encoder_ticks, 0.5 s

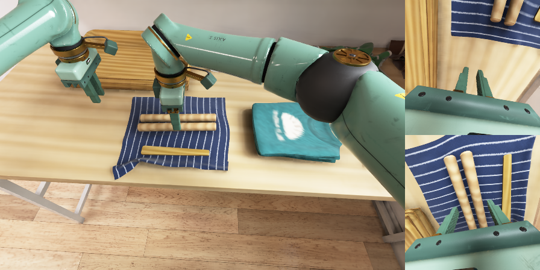R joints 98 -10 -92 56 -127 104 -59, 550 89 827, 0 0 -100, -100 -4 0, 66. L joints 84 45 -63 83 118 -125 -14, 589 316 854, 0 1 -100, -100 0 0, 20. Torso joints 214. Base. Head 3 54. Camera 195 4 1237, 58 3 -81, 5 -100 0
3162,1939,1000,2688,606,3230,1376,66,3001,2563,1328,2989,3387,631,1890,20,214,0,0,2048,2081,2667

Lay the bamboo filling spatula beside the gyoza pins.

3129,1930,1012,2660,576,3224,1362,69,2998,2562,1329,2987,3383,633,1887,20,215,0,0,2048,2081,2667
